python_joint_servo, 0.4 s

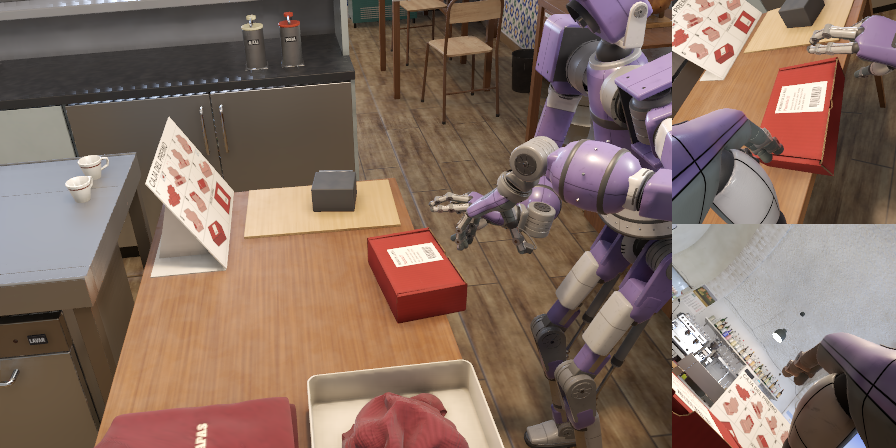R joints 25 15 -69 105 90 78 -104, 409 -2 940, 87 -26 -43, 47 12 88, 96, tips 15 -12 123, 24 106 124, 7 107 126, -10 40 66. L joints 86 82 -69 130 83 -64 6, 373 250 1033, -11 13 -98, -73 66 17, 96, tips 15 12 123, 21 -106 124, 4 -106 125, -13 -107 122. Torso joints 486. Base. Camera 749 1327 1764, -5 -86 -52, -99 9 -6
right.servo_j([0.429, 0.265, -1.208, 1.832, 1.580, 1.355, -1.809])
right.gripper.move(0.096)
right.move_thumb(0.015, -0.012, 0.123)
right.move_index(0.024, 0.106, 0.124)
right.move_middle(0.007, 0.107, 0.126)
right.move_ring(-0.010, 0.040, 0.066)
left.servo_j([1.508, 1.427, -1.203, 2.273, 1.446, -1.125, 0.104])
left.gripper.move(0.096)
left.move_thumb(0.015, 0.012, 0.123)
left.move_index(0.021, -0.106, 0.124)
left.move_middle(0.004, -0.106, 0.125)
left.move_ring(-0.013, -0.107, 0.122)
torso.move(0.486)
base.move(0.000, 0.000, 0.000)

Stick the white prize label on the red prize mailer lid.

right.servo_j([0.481, 0.011, -1.251, 1.477, 1.525, 1.386, -1.709])
right.move_thumb(0.015, -0.013, 0.123)
right.move_index(0.024, 0.105, 0.125)
left.servo_j([1.507, 1.426, -1.204, 2.272, 1.445, -1.124, 0.105])
